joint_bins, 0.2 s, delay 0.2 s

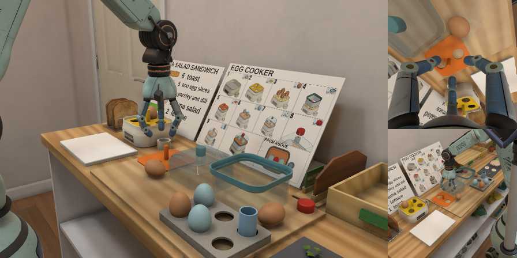R joints -6 12 111 0 48 -111, 425 49 117, 1 2 -100, -45 89 1, 51, tips 0 -34 147, 29 17 146, -29 17 147. Torso joints 280. Base. Camera -43 -716 395, 58 76 -30, 80 -60 0

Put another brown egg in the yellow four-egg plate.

151 120 143 132 120 98 92 128 128 128 128 128 128 128 128 128 128 128 128 128
